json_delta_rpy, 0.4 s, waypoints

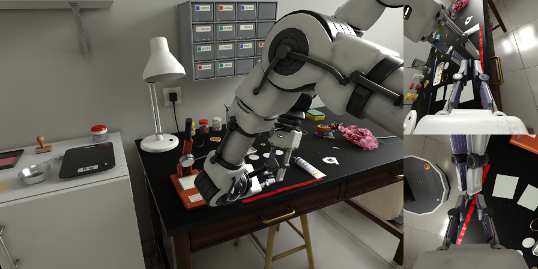R 522 -102 82, 6 35 -94, 98 -18 0, 22. L 528 -64 86, -17 -92 -35, -63 37 -68, 10. Camera 310 498 467, 57 -73 -39, -80 -60 -4

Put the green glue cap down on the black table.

{"right": {"position": {"x": 0.7, "y": 5.5, "z": 2.3}, "rotation": {"roll": 0.1, "pitch": 0.0, "yaw": -0.2}}, "left": {"position": {"x": 0.0, "y": -0.1, "z": 0.0}, "rotation": {"roll": 0.0, "pitch": -0.1, "yaw": 0.0}, "grip": 0.07}}
